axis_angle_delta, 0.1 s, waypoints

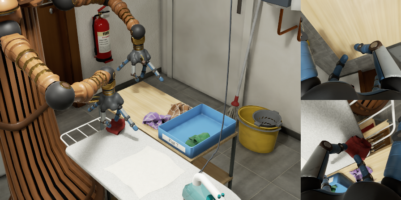R 445 -20 948, -1 10 -99, 23 97 10, 35, tips 0 -27 179, 146 0 158, 0 27 179, -144 0 159. L 417 411 980, 0 0 -100, -15 -99 0, 34, tips 0 27 179, 146 0 157, 0 -27 179, -146 0 158. Base. Camera 1269 -1575 2124, -32 80 -52, 93 36 -2

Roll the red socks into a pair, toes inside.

right position: 0.1 -0.2 0.0; rotation: 0.29 0.61 -0.74 0.1; gripper: 3.5; thumb: 0.0 0.0 0.0; index: 0.0 0.0 0.0; middle: 0.0 0.0 0.0; ring: -0.2 0.0 -0.2
left position: 0.0 0.1 0.0; rotation: 0.85 -0.29 0.43 0.7; gripper: 3.4; index: 0.0 0.0 0.0; middle: 0.0 0.0 0.0; ring: 0.0 0.0 0.0
base: 0.0 0.0 0.0
